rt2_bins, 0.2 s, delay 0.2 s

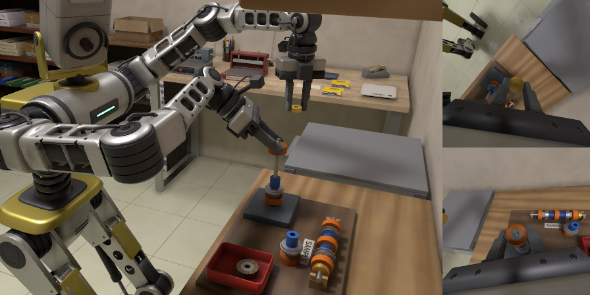R 520 48 188, 77 16 -62, 21 -98 0, 40. L 537 199 234, 0 0 -100, 90 44 0, 29. Base. Camera 648 -786 554, -27 87 -41, 95 31 2

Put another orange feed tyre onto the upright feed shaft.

0 128 128 110 128 129 128 186 128 128 128 128 128 128 255 128 128 128
